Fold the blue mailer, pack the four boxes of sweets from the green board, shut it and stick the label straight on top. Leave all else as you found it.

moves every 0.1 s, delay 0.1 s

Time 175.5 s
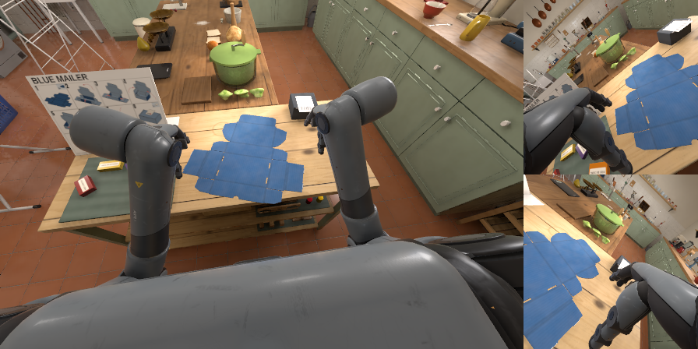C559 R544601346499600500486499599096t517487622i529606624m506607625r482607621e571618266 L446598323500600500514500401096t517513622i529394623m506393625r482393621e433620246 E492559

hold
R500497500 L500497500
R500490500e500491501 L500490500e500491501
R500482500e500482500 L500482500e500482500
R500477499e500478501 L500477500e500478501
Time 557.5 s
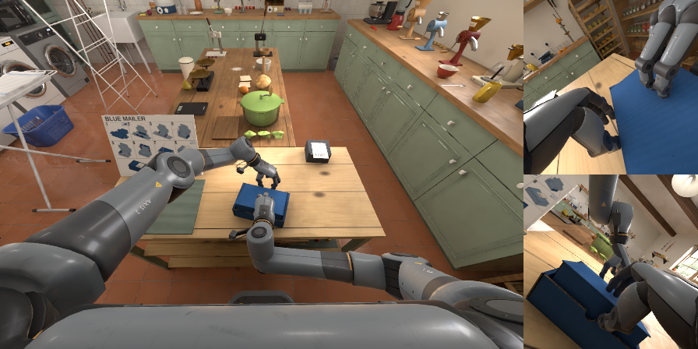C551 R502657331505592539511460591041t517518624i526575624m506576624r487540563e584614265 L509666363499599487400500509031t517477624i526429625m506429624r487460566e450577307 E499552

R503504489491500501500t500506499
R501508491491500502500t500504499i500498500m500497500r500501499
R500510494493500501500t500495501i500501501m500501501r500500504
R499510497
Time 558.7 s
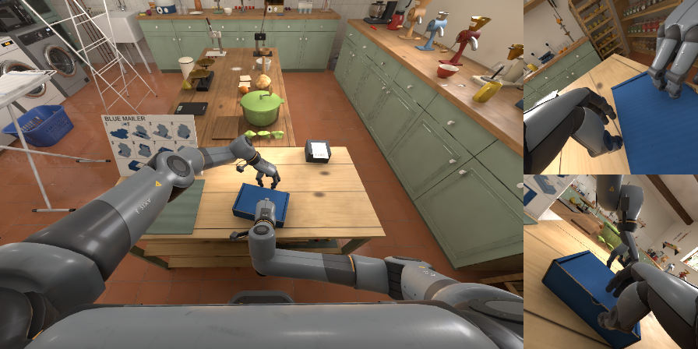C551 R502657326504596527512473595040t517519624i526575625m506575625r487540567e585614264 L509662365499599486400500509031t517477624i526429625m506429624r487460566e451576307 E499552

R501497500 L503488506500501500500
Lt499500500
hold
hold
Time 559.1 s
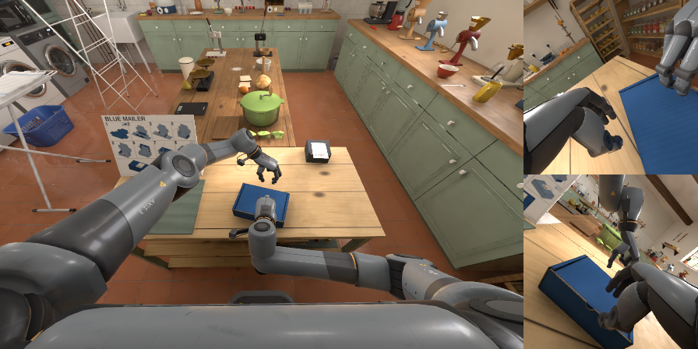C551 R502656327504596527512473595040t517519624i526575625m506575625r487540567e585614265 L509659367499599486400500509031t517477624i526429625m506429624r487460566e453576307 E499552

R501499501t500501500i500498500 L498500499500499500500
R507494507503500500500t500506500i499494500m500495500 L491496497501496501500
R513490514506500500500i499493500 L485489496503492500500
R515488517506500499500t500505500i499493500m500495500 L483484494504491499500e452468506
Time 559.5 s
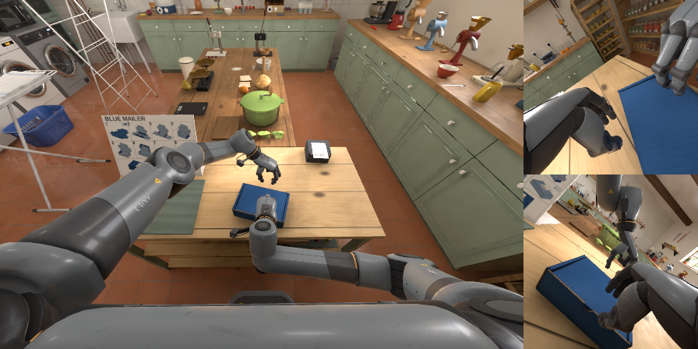C551 R505654330504595531512468594031t517523624i526570625m506571625r487540567e588612265 L506658366499599488400500503031t516477624i526429625m506429624r487460566e443568310 E499552

R518488520507499499500t500505500m500495500 L480483492504490499500e453473500
R525488526510499499500t500507499i500495499m500496499r500500499 L474479490504487500500
R533491531513499499500t500501500i500499500m500499500r500499500e524482503 L469475488505484500500
R537495532513499499500t500501500m500499500r500499500e524481502 L468474486506483499500
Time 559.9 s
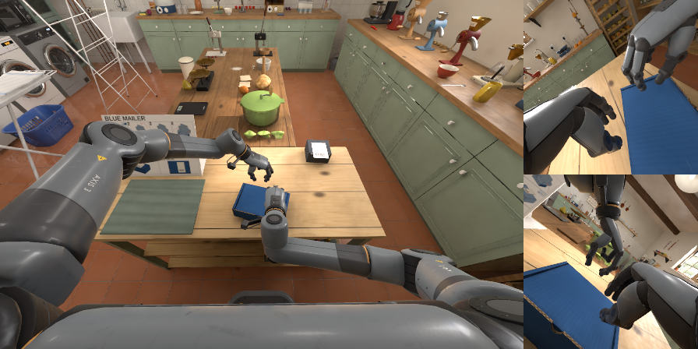C551 R514649339505591542510458590020t517529623i525564625m506566624r487540566e596606266 L497650363501600495401500487031t516477624i526429625m506429624r487460566e422553308 E499552

R538499531513499499500t500499500i500501500r500500501e522483500 L473479487505486499500
R538503530513499499500e518485499 L486489492502493499500
R540507531512499499500e515486499
R540510530512499499500e511489500
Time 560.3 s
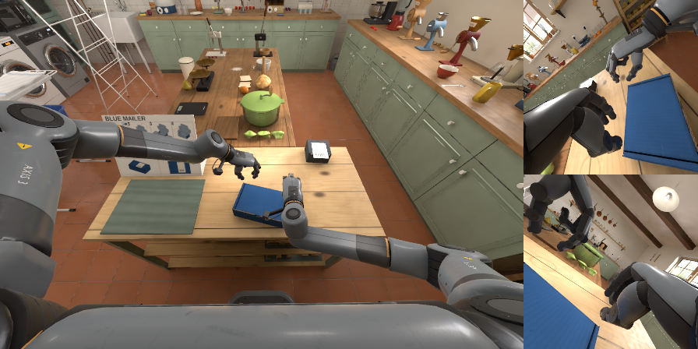C551 R533649356506579561508439579021t517528623i525565625m506566624r487540567e605600267 L488642359503600502404503471031t516477624i526429625m506429624r487460566e411546303 E499552

R541511530512499499500e508491502
R540511528512499499500e505493504
R540510527512499499500e502494505
R540510527512499499500e498496508
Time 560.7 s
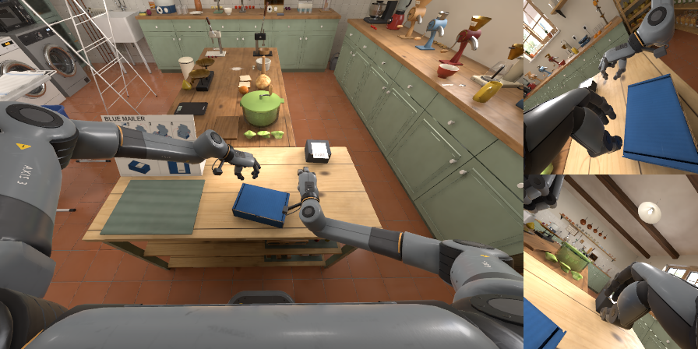C551 R550654369506567574506426567021t517528623i525565625m506566624r487540567e607596268 L488643359503600501404503471031t516477624i526429625m506429624r487460566e411546303 E499552

R541510528512499499500
R541509528512499499500
R540507528512499499500
R539505528512499499500
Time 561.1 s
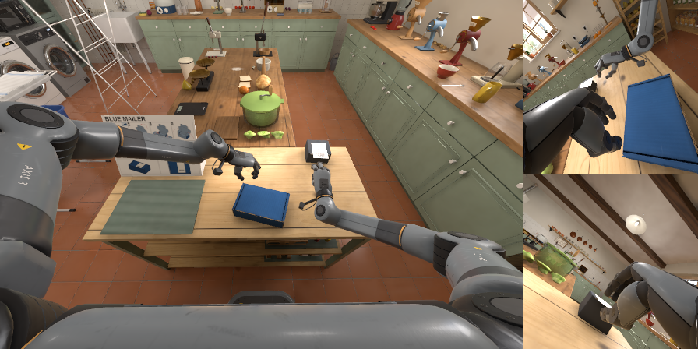C551 R567657381506552585504415552021t517528623i525565625m506566624r487540567e603597273 L488643359503600501404503471031t516477624i526429625m506429624r487460566e411546303 E499552

R533504529510500499500
R519506528
R508507522
R503505511e487506505
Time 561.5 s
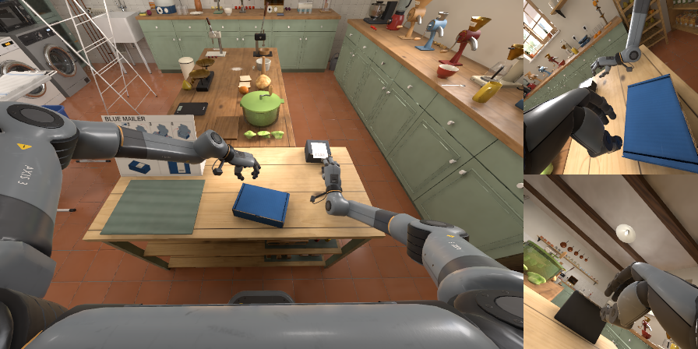C551 R577659392506544590503410544021t517528623i525565625m506566624r487540567e592600281 L488643359503600501404503471031t516477624i526429625m506429624r487460566e411546303 E499552

hold
hold
hold
R500500500
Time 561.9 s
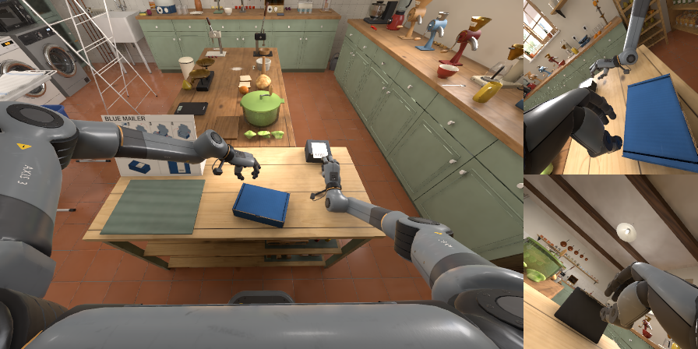C551 R577660394506544590503410544021t517528623i525565625m506566624r487540567e591600281 L488643359503600501404503471031t516477624i526429625m506429624r487460566e411546303 E499552

hold
R498500501
hold
hold
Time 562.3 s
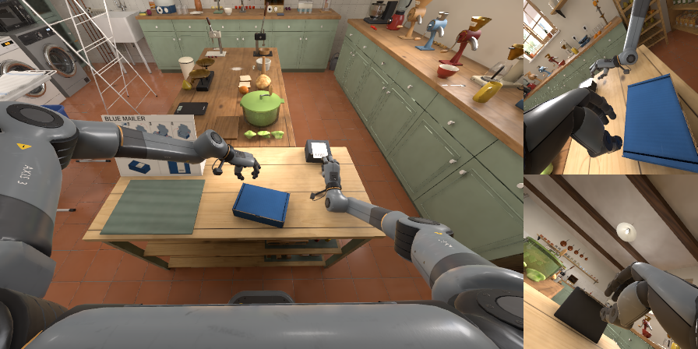C551 R577660394506544589503410544021t517528623i525565625m506566624r487540567e591600281 L488643359503600501404503471031t516477624i526429625m506429624r487460566e411546303 E499552

hold
R500499500
Re505503497 L500499500e500500500
R500499500e509506496 Le500501499
Re513508495 L500499500e499502499
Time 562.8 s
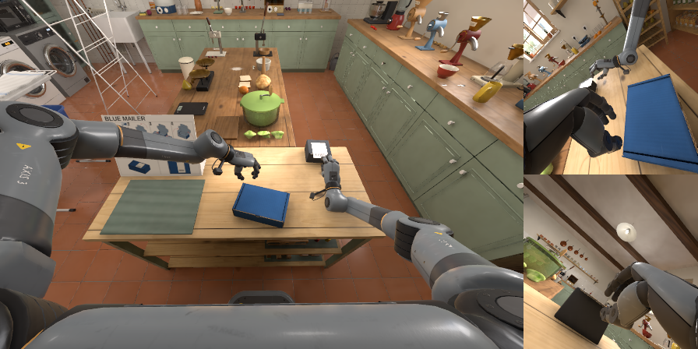C551 R577659394506544589503410544021t517528623i525565625m506566624r487540567e593601280 L488641359503600501404503471031t516477624i526429625m506429624r487460566e411545303 E499552

Re515508496 Le499503498
Re515509496 Le498504498
Re513509496 Le499504498
R500500500e511509496 L500500500e499505498
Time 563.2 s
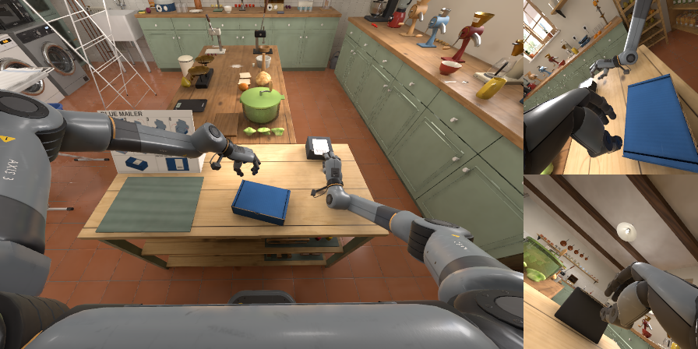C551 R577652394506544589503410544021t517528623i525565625m506566624r487540567e599597278 L488635359503600501404503471031t516477624i526429625m506429624r487460566e410540302 E499552

Re509508497 Le499504498
hold
hold
hold
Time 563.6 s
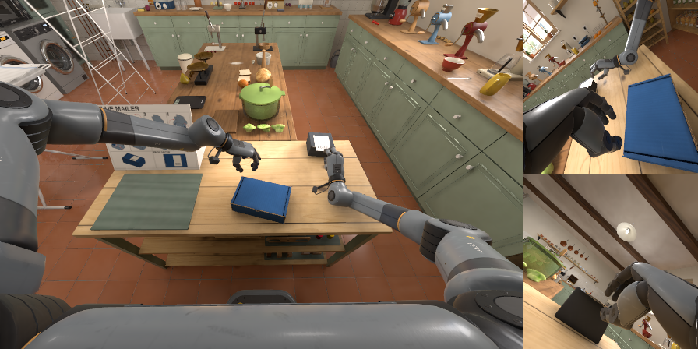C551 R577647394506544589503410544021t517528623i525565625m506566624r487540567e601595277 L488630359503600501404503471031t516477624i526429625m506429624r487460566e410537302 E499552

hold
hold
R498502512
R497504525
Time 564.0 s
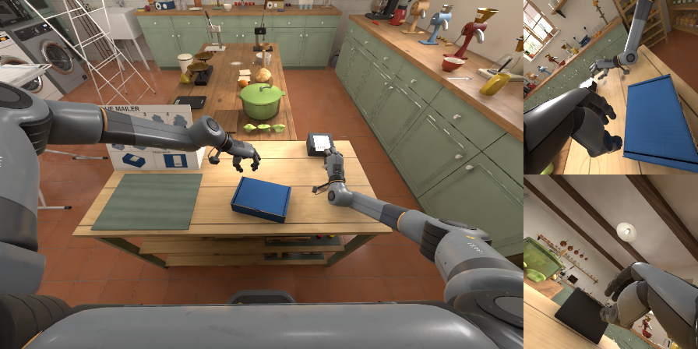C551 R577648396506544589503410544021t517528623i525565625m506566624r487540567e599595279 L488630359503600501404503471031t516477624i526429625m506429624r487460566e410537302 E499552

R497502528501500500500
R499501522
R501500511
R501499503
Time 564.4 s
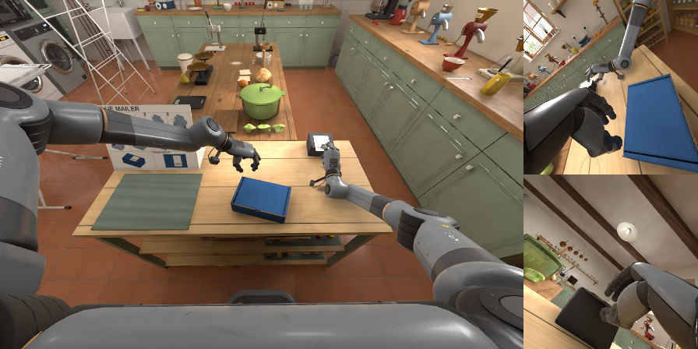C551 R576649405506543590503410543021t517528623i525565625m506566624r487540567e591596285 L488630359503600501404503471031t516477624i526429625m506429624r487460566e410537301 E499552

hold
hold
R500500500t500502500i500497500m500498500
Rt500504500i500495500m500495500
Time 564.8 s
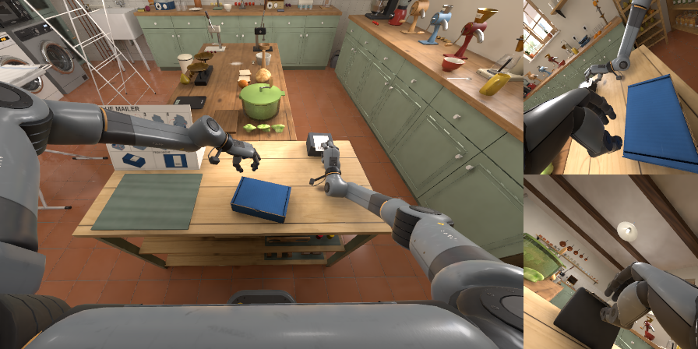C551 R576649405506543590503410543021t517528623i525565625m506566624r487540567e590596286 L488630359503600501404503471031t516477624i526429625m506429624r487460566e410537302 E499552

Rt500504500i499495500
Rt500504500i499494500m500495500
Rt500504500i499494500m500495500
Rt500504500i499494500m500495500
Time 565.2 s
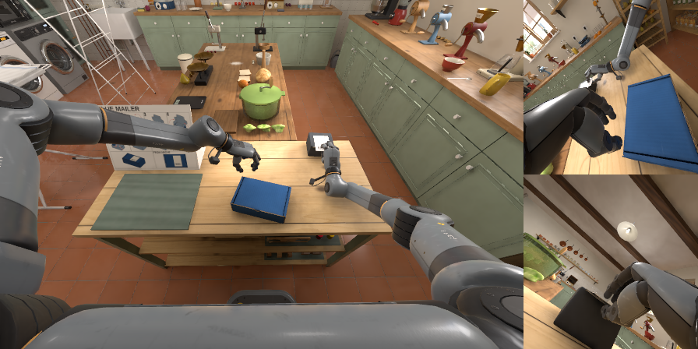C551 R576649405506543590503410543008t517533623i524557625m506559624r487540567e590596286 L488630359503600501404503471031t516477624i526429625m506429624r487460566e410537302 E499552

Rt500504500i499494500m500495500
Rt500504500m500495500
Rt500504500i500498499m500495500
Rt500502499i500496498m500500499r500500499
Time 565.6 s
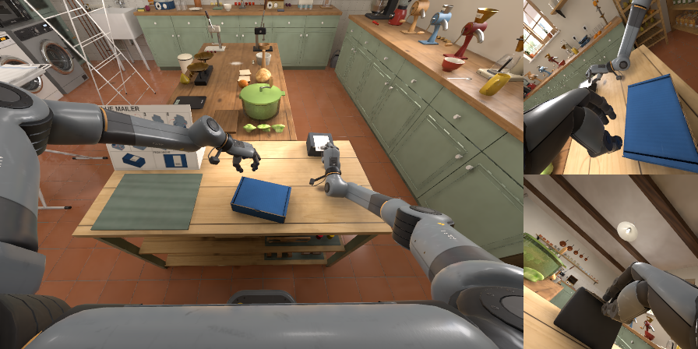C551 R576649405506543590503410543001t517536624i524553626m506554625r487540567e591596286 L488630359503600501404503471031t516477624i526429625m506429624r487460566e410537302 E499552

Rm500501499r500500497
Ri500497499
Rr500500498
hold
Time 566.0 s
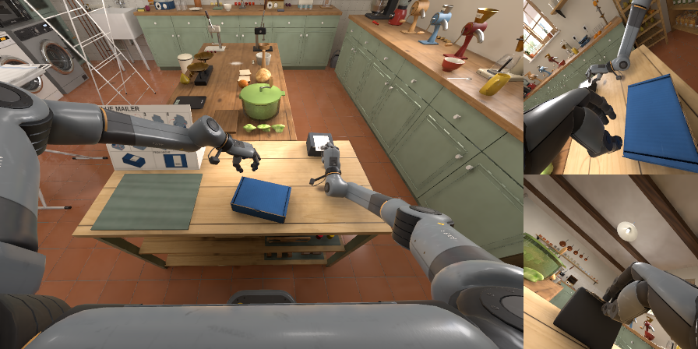C551 R576649405506543590503410543001t517536623i524553625m506554624r487540564e590596286 L488630359503600501404503471031t516477624i526429625m506429624r487460566e410537302 E499552

hold
hold
R500501499
hold
hold
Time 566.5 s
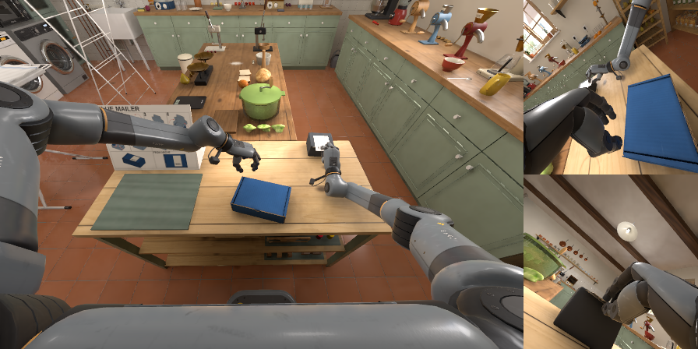C551 R576649405506543590503410543001t517536623i524553625m506554624r487540564e590596286 L488630359503600501404503471031t516477624i526429625m506429624r487460566e410537302 E499552

R501496500
R500491501
R500488501
R501486502r500501499
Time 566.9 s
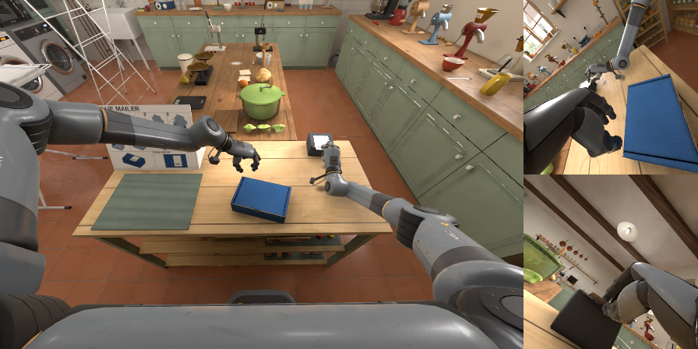C551 R576646406506543590503410543000t517536623i524552624m506554624r487540564e593595285 L488630359503600501404503471031t516477624i526429625m506429624r487460566e410537302 E499552

R500481502i500499500
R500475503t500502500
R500472502t500501500i500499500
R500471502
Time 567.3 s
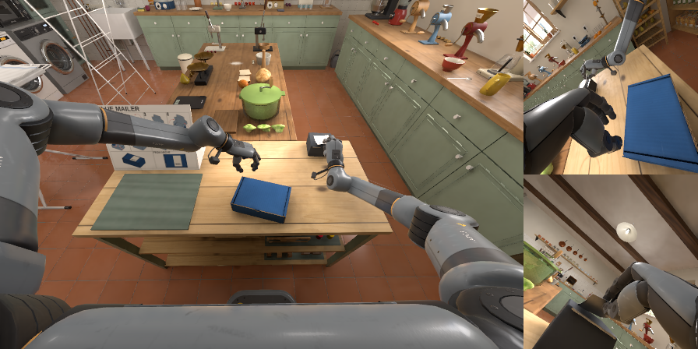C551 R576634407506544590503410544000t517537623i524551625m506554624r487541563e599591283 L488630359503600501404503471031t516477624i526429625m506429624r487460566e410537302 E499552

R501472503
R500474503
R500483502
hold
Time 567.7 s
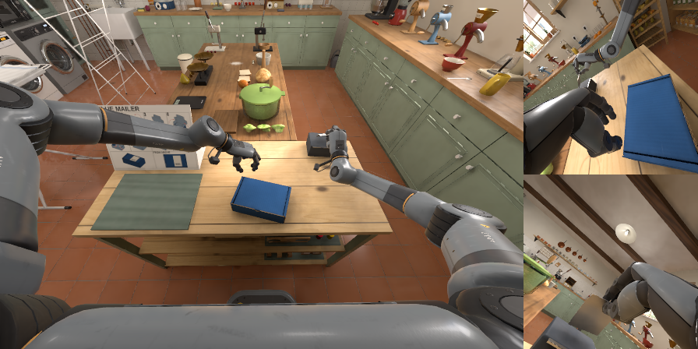C551 R576626408506544590503410544000t517537623i524551625m506554624r487541563e604587282 L488630359503600501404503471031t516477624i526429625m506429624r487460566e410537302 E499552

hold
hold
R483498484500501500500
R466497468500502500500
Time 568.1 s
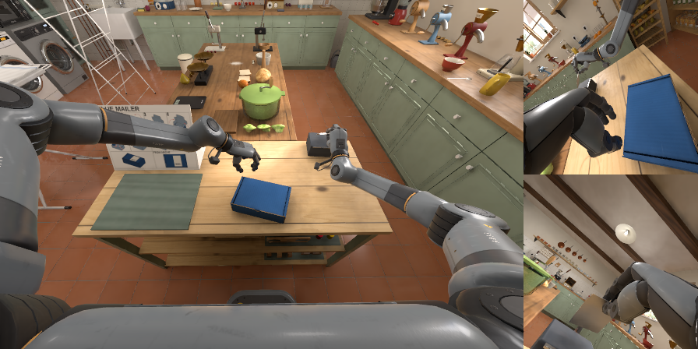C551 R574625405507544590503410544000t517537623i524551625m506554624r487541563e605588280 L488630359503600501404503471031t516477624i526429625m506429624r487460566e410537301 E499552

R460497461500503500500
R460496461501503500500e503513485
R460498462501503500500e500513488
R461500463500503500500
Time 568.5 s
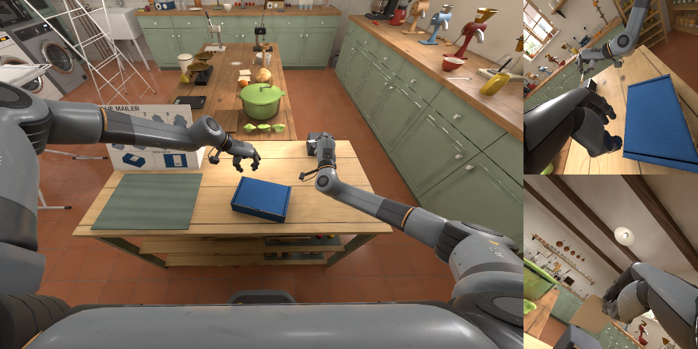C551 R557623389511543589505410543000t517537623i524551625m506554624r487541563e606593273 L488630359503600501404503471031t516477624i526429625m506429624r487460566e410537302 E499552

R460500463500503500500
R459499462500503500500
R460499462501503500500
R461500462501503500500e484518494
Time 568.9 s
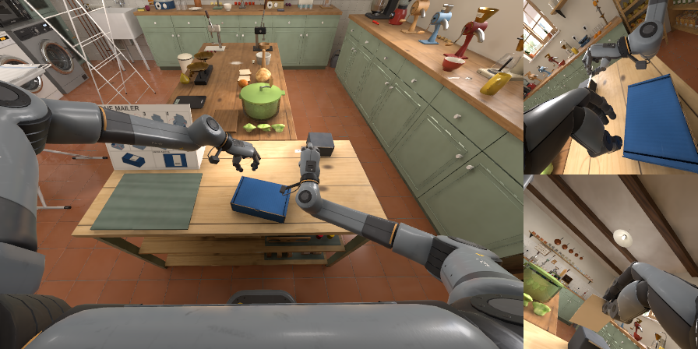C551 R538623370515543589507410543000t517537623i524551625m506554624r487541563e602601268 L488630359503600501404503471031t516477624i526429625m506429624r487460566e410536302 E499552

R460501462500503500500
R460501462500503500500
R461501462500503500500
R460500462500503500500
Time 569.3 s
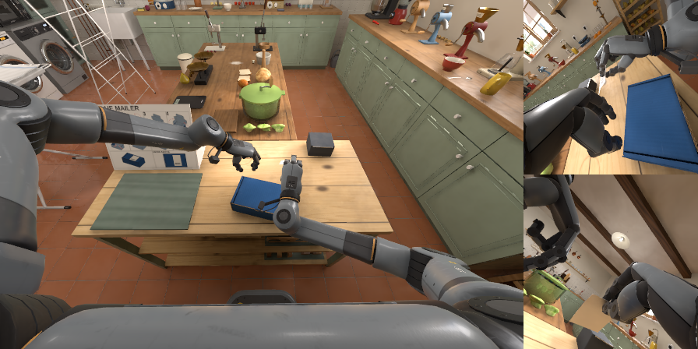C551 R523623355519544588509410543000t517537623i524551625m506554624r487541563e592610265 L488630359503600501404503471031t516477624i526429625m506429624r487460566e410536301 E499552

R460500462500503500500e471517495
R462501463500503500500
R467506465
R475510470500502499500
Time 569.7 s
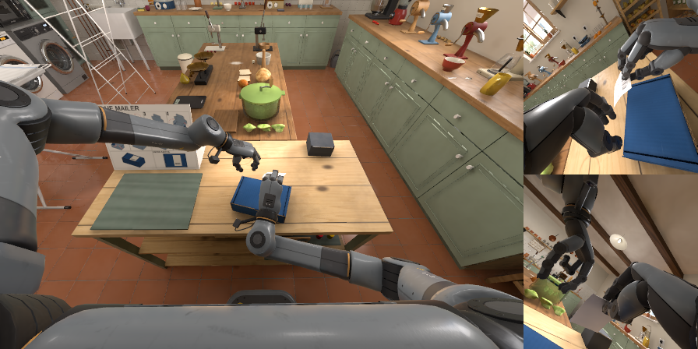C551 R506625337523544587511410543000t517537623i524551625m506554624r487541563e580617262 L488630359503600501404503471031t516477624i526429625m506429624r487460566e410536301 E499552

R487507482
R496502494500500500500
hold
hold
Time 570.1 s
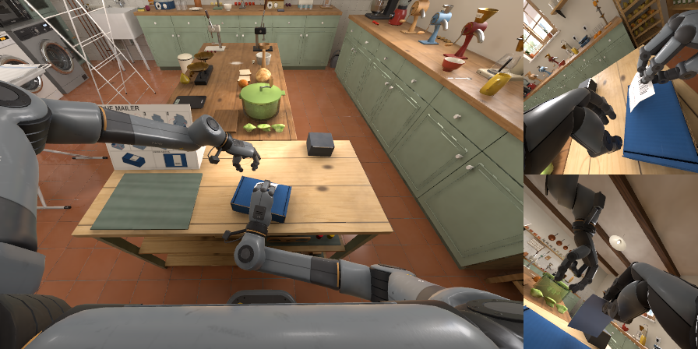C551 R504626334524544587511410542000t517537623i524551625m506554624r487541563e576619260 L488630359503600501404503471031t516477624i526429625m506429624r487460566e410536301 E499552

hold
hold
R500504501501501503500
R501508502502503506500
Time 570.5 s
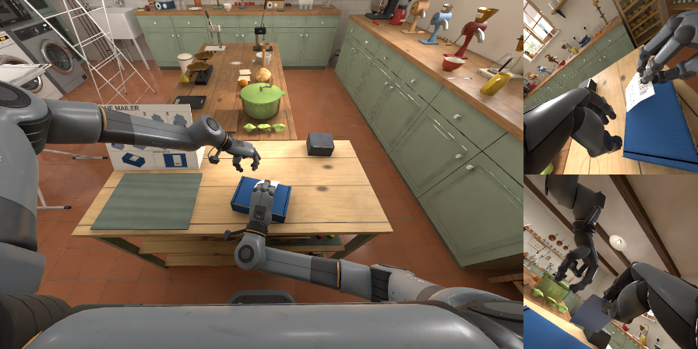C551 R504627335523544587514410541000t517537623i524551625m506554624r487541563e576619260 L488630359503600501404503471031t516477624i526429625m506429624r487460566e410536302 E499552

R501509502502503507500
R500508502501503506500
R500505501501502503500
hold
